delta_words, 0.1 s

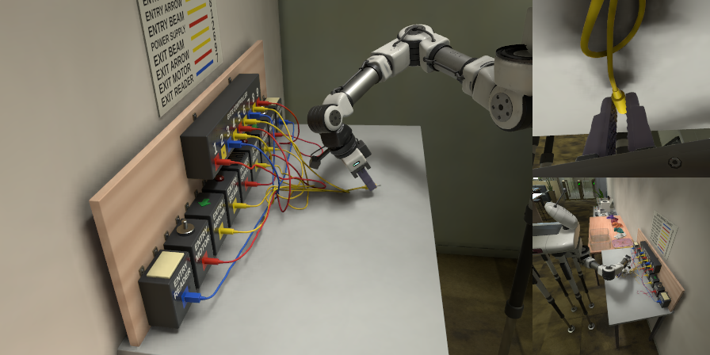R 218 610 1088, 50 86 8, -16 0 99, 12. Base. Camera 643, -4 47 88, 100 8 0

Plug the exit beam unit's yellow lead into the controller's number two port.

R left 9 up 36 near 5 cw 11 close 11 B500500500
